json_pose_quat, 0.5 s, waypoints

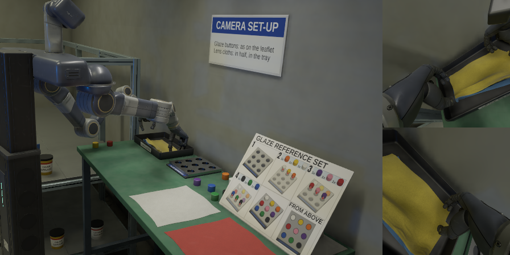R 667 26 24, -17 0 -99, 99 -3 -17, 46, tips 15 16 124, 24 77 125, 6 77 125, -10 40 66, -22 39 60. L 653 251 93, 6 -9 -99, -98 20 -8, 41, tips 15 -19 125, 24 -75 125, 6 -75 126, -10 -40 66, -22 -40 59. Base. Camera -525 -1304 627, 67 69 -26, 73 -68 6
{"right": {"position": [0.667, 0.026, 0.024], "rotation": [0.061, -0.716, -0.693, 0.059], "gripper": 0.046, "thumb": [0.015, 0.016, 0.124], "index": [0.024, 0.077, 0.125], "middle": [0.006, 0.077, 0.125], "ring": [-0.010, 0.040, 0.066], "little": [-0.022, 0.039, 0.060]}, "left": {"position": [0.653, 0.251, 0.093], "rotation": [0.006, 0.629, -0.776, 0.055], "gripper": 0.041, "thumb": [0.015, -0.019, 0.125], "index": [0.024, -0.075, 0.125], "middle": [0.006, -0.075, 0.126], "ring": [-0.010, -0.040, 0.066], "little": [-0.022, -0.040, 0.059]}, "base": [0.000, 0.000, 0.000]}

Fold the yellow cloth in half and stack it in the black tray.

{"right": {"position": [0.644, 0.018, 0.024], "rotation": [0.061, -0.716, -0.693, 0.060], "gripper": 0.047, "index": [0.024, 0.078, 0.126], "ring": [-0.010, 0.041, 0.066], "little": [-0.021, 0.039, 0.060]}, "left": {"ring": [-0.010, -0.041, 0.065], "little": [-0.021, -0.040, 0.058]}}
